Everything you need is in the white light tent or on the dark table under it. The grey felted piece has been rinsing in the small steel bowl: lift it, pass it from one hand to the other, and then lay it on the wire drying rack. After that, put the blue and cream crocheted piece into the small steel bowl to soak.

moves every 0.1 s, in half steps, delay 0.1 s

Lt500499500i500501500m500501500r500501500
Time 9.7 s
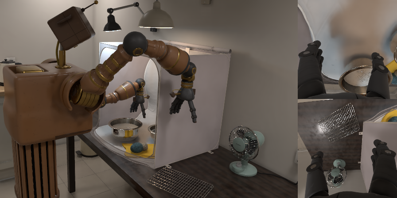C516 R551614583500600500443500582126t500425645i523574647m500574647r477574647e487524534 L491672751500600500557500418126t500576645i523426647m500426647r477426647e424638703

L506498494500506498500t500491500i500509500m500509500r500509500
L514494486500518494500t500488500i500512500m500512500r500512500
L523494479500528492500t500489500i500511500m500511500r500511500
L527494475500532490500t500491500i500511500m500511500r500511500
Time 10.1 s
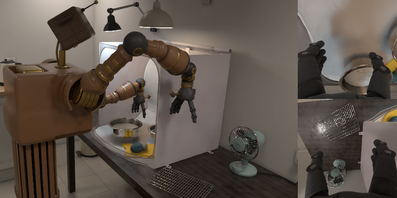C516 R551614583500600500443500582126t500425645i523574647m500574647r477574647e487524534 L493671749503600500550499413112t500566645i523436647m500436647r477436647e424638702

L529492473500534490500t500493500i500511500m500511500r500511500
R498498500 L529492473500536490500t500494500i500511500m500511500r500511500
L527494473500536488500t500494500i500504500m500504500r500504500
L527494473500536488500t500493499i500504500m500504500r500504500
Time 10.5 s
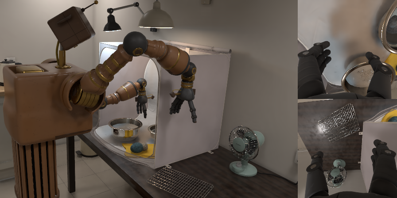C516 R551614583500600500443500582126t500425645i523574647m500574647r477574647e487524534 L500670742511599498522496402091t500558646i523449647m500449647r477449647e426639698

L527494473500536488500t500492499
L527492473502536488500t500496500i500505500m500505500r500505500
L525494473502536490500t500499500i500501500m500501500r500501500
L525494471500536490500t500498500i500502500m500502500r500502500
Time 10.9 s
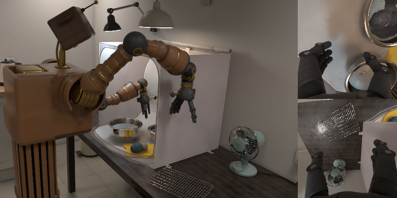C516 R551614583500600500443500582126t500425645i523574647m500574647r477574647e487524534 L506669736518598495494496400082t500552645i523453647m500453647r477453647e427639696

L525496471500536488500t500486500i500507500m500507500r500507500
L525496471500536488500t500498500i500499500m500499500r500499500
L525496473502536490500i500498500m500498500r500498500
L525496473502536488500
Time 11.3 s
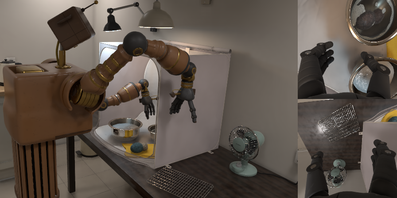C516 R551614583500600500443500582126t500425645i523574647m500574647r477574647e487524534 L512668730524597490466499406076t500547645i523454647m500454647r477454647e428639693

L523496471500536488500
L523496471500536488500
L523496471502536488500
L523496471502534488500
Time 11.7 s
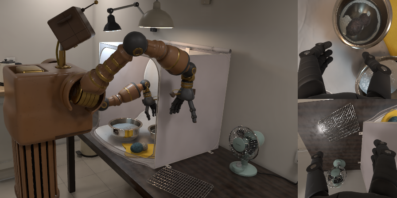C516 R551614583500600500443500582126t500425645i523574647m500574647r477574647e487524534 L517667724529594484445503417079t500549645i523453647m500453647r477453647e429638692

L523496469502534488500
L523496469502536488500
L521498471500536488500
L521498473500536490500
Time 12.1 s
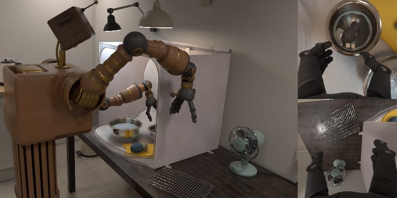C516 R551614583500600500443500582126t500425645i523574647m500574647r477574647e487524534 L522667717532592478425510435079t500550645i523453647m500453647r477453647e431637690

L523496471502536488500
L523494469502534488500
L521496469502534488500
L521496471502534488500
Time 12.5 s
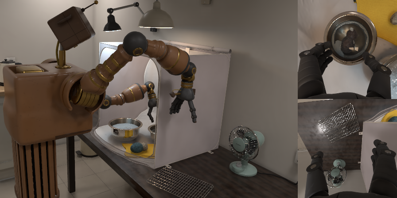C516 R551614583500600500443500582126t500425645i523574647m500574647r477574647e487524534 L528666709533589470410519460079t500550645i523453647m500453647r477453647e434633689

L519496475502530488500
L515496480500524490500
L510498486500516494500
L504498494
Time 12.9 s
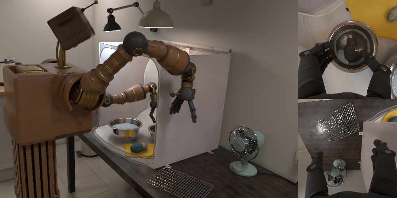C516 R551614583500600500443500582126t500425645i523574647m500574647r477574647e487524534 L531665705533588464406525477079t500550645i523453647m500453647r477453647e436630689

hold
L498498500500500500500
L498500500
L502516496
L508540490
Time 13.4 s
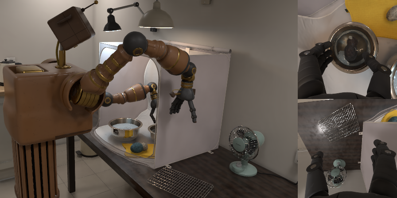C516 R551614583500600500443500582126t500425645i523574647m500574647r477574647e487524534 L531666705533588464406526478079t500550645i523453647m500453647r477453647e436630689

L512556486
L514562484
L514564484
L512564484
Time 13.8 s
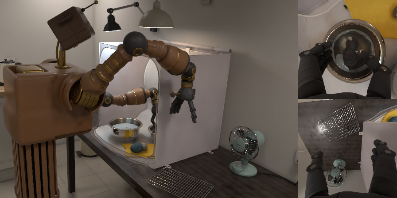C516 R551614583500600500443500582126t500425645i523574647m500574647r477574647e487524534 L534677702532588464406526478079t500550645i523453647m500453647r477453647e437630688

L510558486
L510546490
L506528494
L502510498
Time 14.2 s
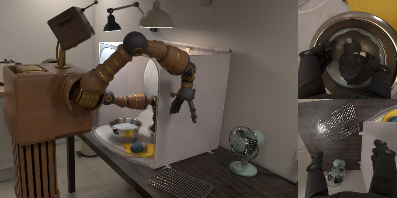C516 R551614583500600500443500582126t500425645i523574647m500574647r477574647e487524534 L537690699532588464406526478079t500550645i523453647m500453647r477453647e439624688

hold
L500498500
hold
hold
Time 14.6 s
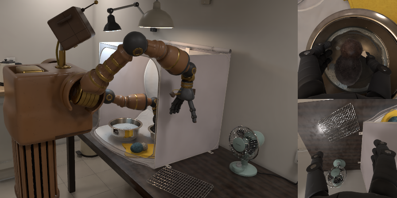C516 R551614583500600500443500582126t500425645i523574647m500574647r477574647e487524534 L537691699532588464406526478079t500550645i523453647m500453647r477453647e439624688

hold
hold
Lt500499500
Lt500490500i500509500m500509500r500509500
